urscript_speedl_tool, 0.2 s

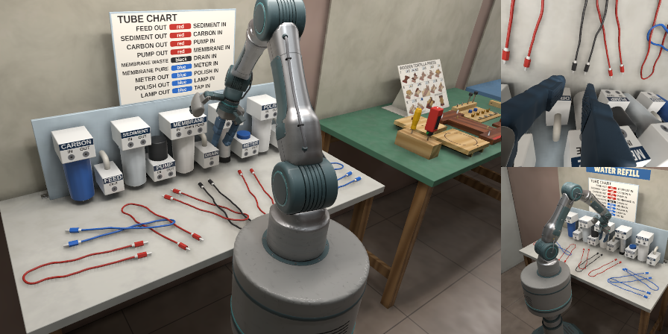R -91 608 1262, -28 96 -1, -84 -25 -48, 32. Base. Camera 796, 3 49 87, 100 -6 0

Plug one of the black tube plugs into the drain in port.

speedl(in_tool([-0.016, 0.009, 0.171, -0.17, -0.05, -0.06]), a=5)
rq_move(165)
set_base([0.000, 0.000, 0.00])
